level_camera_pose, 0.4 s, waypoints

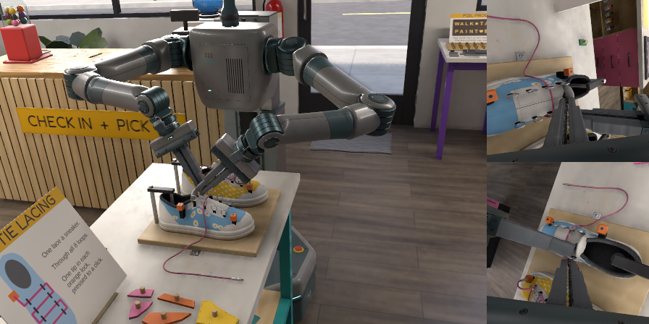R -157 618 1159, 43 87 -23, -89 45 3, 5. L -149 616 1124, -70 69 19, -67 -72 18, 5. Base. Camera 1574, -3 43 90, 100 6 0
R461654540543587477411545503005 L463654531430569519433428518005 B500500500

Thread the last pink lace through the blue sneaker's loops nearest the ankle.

R461654540544587477411546503020 L463654531430569519433428518000
